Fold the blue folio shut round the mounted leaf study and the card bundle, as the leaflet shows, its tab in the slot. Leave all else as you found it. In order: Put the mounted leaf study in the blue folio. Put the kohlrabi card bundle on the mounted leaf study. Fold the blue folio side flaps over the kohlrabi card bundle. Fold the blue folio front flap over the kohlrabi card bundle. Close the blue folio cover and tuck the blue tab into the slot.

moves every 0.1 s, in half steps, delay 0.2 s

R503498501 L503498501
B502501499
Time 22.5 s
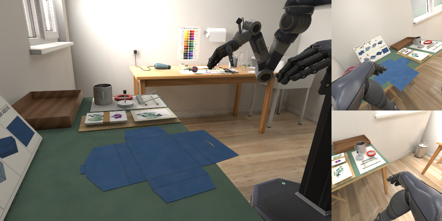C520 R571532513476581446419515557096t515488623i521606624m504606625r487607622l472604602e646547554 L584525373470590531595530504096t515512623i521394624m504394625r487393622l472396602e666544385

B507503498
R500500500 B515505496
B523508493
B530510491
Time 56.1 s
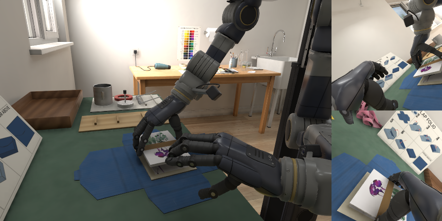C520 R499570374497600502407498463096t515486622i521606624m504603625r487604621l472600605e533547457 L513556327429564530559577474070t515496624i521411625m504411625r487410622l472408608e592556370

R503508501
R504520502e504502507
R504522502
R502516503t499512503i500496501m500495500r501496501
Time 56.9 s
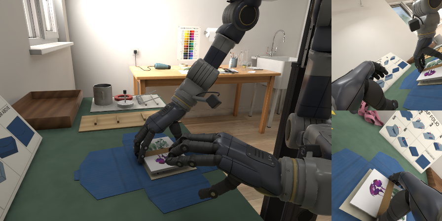C520 R500575375497600502407498462096t515486622i521606623m504604625r487604621l472600605e535548459 L513556327429564530559577474070t515496624i521411625m504411625r487410622l472408608e592556370

Rt500497499i500503497m500504499r500504499l500504498
Rt500494497i500508495m500508497r500508497l500508495
Rr500507497
Rt500498499i500503499l500506496
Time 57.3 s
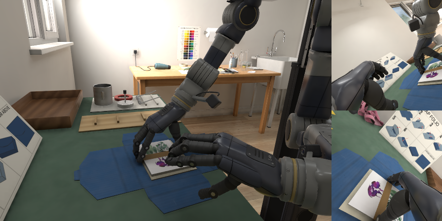C520 R500575375497600502407498462096t515482621i521609623m504607624r487608621l472602603e535548459 L513556327429564530559577474070t515496624i521411625m504411625r487410622l472408608e592556370

Rt500501500i500499501l500503498
hold
Rt500502500i500499500
hold
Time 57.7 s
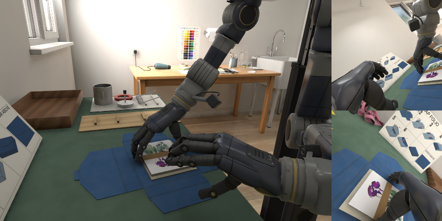C520 R500575375497600502407498462096t515479619i521613620m504613622r487614618l472610598e535548459 L513556327429564530559577474070t515496624i521411625m504411625r487410622l472408608e592556370

hold
hold
R503470501498498501500t500506503i500495503m500492503r500493504l500490506
R501442502495494503500t500512505i500490505m500487503r500487504l500486508
R498440511489488509500i500489505m500487503r500487503l500489506
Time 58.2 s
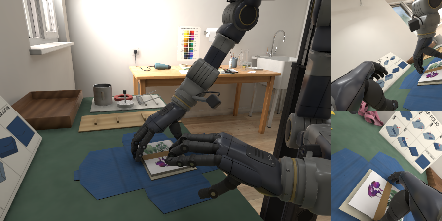C520 R500574375497600502407498462096t515481619i521612620m504613622r487613618l472610598e535548459 L513556327429564530559577474070t515496624i521411625m504411625r487410622l472408608e592556370

R490454525484482515500t500509503i500489503m500490501r500489500
R480470539482478516500t500507501i500491501m500488500r500489500e553524563
R473484551482478516500t500505500i500489500m500495500r500495500e579528566
R471492555482478516500t500506500i500496500m500495500r500495500l500494503e613532548
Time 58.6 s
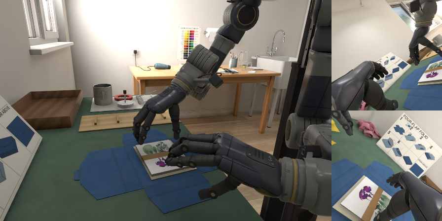C520 R498563377489599492413486453089t515494625i521598626m504598625r487598621l472597606e536549463 L513556327429564530559577474070t515496624i521411625m504411625r487410622l472408608e592556370

R471490555480478518500t500503500i500497500m500497500r500497500e646534505
R471488555480480518500t500504500i500498500e657524455
R470490556483480518500t500503500e629510427
R466492558483480518500t500503500 L499506503
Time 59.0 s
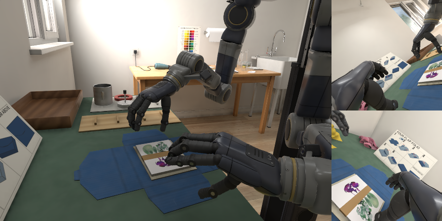C520 R491560389480595475425469442076t515500625i521592626m504590625r487591622l472592608e560556471 L513556327429564530559577474070t515496624i521411625m504411625r487410622l472408608e592556370

R467494560483480518500t500502500m500499500 L498516508
R468494561482478519500t500513500i500494500m500496500 L498520511
R470494560482478519500t500502500i501500500m500499500 L498520511
R475498557482478519500t501512500i500494500m500497500 L498520511500498500500
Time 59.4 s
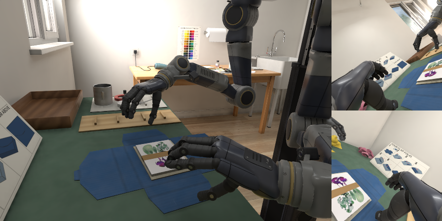C520 R483558400472587459439451438071t515504625i521589626m504589625r487590622l472591609e580557459 L513558328429564530559577474070t515496624i521411625m504411625r487410622l472408608e593556371

R480506549482476519500t500494500i500503500m500502500 L499520510
R486516540480478518500 L498518508
R490528533482478516500 L498516508
R497536521484480515500t500497499 L500514507
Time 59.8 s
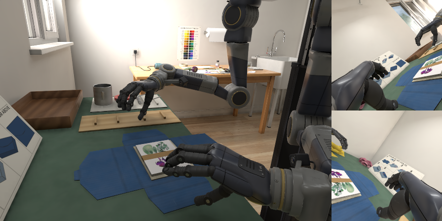C520 R478559411469576442458435437063t515510625i521587626m504588625r487590622l472591609e576557461 L512563330429564530559577475070t515496624i521411625m504411625r487410622l472408608e595555373

R503536512485484514500 L499512506
R506524506491490508500 L499506503
hold
hold
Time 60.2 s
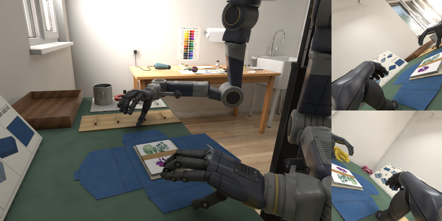C520 R477566415470565430474424441070t515504624i521589626m504589625r487590622l472591609e572557465 L511566331429564530559577475070t515496624i521411625m504411625r487410622l472408608e596555374

hold
hold
hold
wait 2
R502506496 L501506502
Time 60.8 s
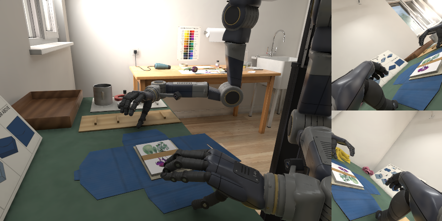C520 R477566415470564429475423441070t515504624i521589626m504589625r487590622l472591609e572557465 L511566331429564530559577475070t515496624i521411625m504411625r487410622l472408608e596555374

R505514492 L500514507
R506510491 L498510511
R508504490 L496502512
R507502488 L496502512
R507500488 L498500511
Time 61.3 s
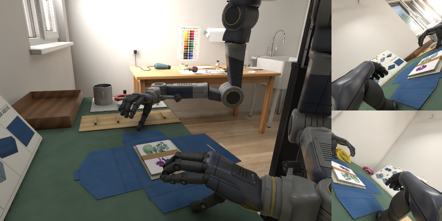C520 R478568414470564429475423441069t515505624i521589626m504589625r487590622l472591609e572557465 L511568333429564530559577475070t515495624i521411625m504411625r487410622l472408608e596554374

R505498492 L498500508
R503498493t502498501 L499500506
R503496493 L499496506
R504492495t504500501 L499490503t504500500
